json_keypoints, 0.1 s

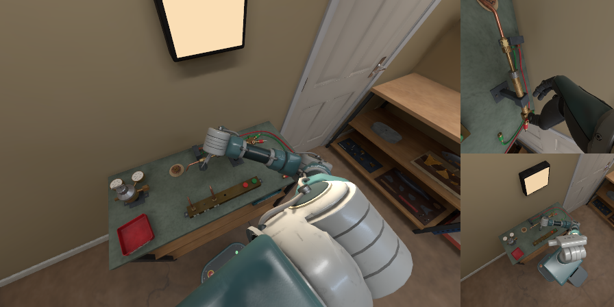R 458 -288 214, -10 -64 -76, 98 7 -18, 37, tips 15 21 124, 24 73 125, 7 73 125, -10 40 66, -21 39 60. Base. Head -35 55. Camera 112 -46 751, 47 -33 -82, -57 -82 0
{"arm": {"points": [469.5, -210.7, 305.3, 429.8, -289.5, 219.2, 485.6, -285.8, 208.8], "thumb": [15.1, 21.0, 124.1], "index": [23.7, 73.1, 125.4], "middle": [6.5, 72.6, 125.5], "ring": [-9.6, 40.2, 66.1], "little": [-21.2, 39.2, 59.7]}, "base": [0.0, 0.0, 0.000], "head": [-0.612, 0.959]}

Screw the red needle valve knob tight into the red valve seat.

{"arm": {"points": [469.0, -211.4, 305.3, 429.2, -290.2, 219.2, 485.1, -286.5, 208.8], "thumb": [15.2, 21.0, 124.1], "index": [23.7, 73.2, 125.3], "middle": [6.6, 72.6, 125.5], "ring": [-9.6, 40.3, 66.7], "little": [-21.5, 39.3, 59.5]}, "base": [-4.1, -36.5, 0.000]}
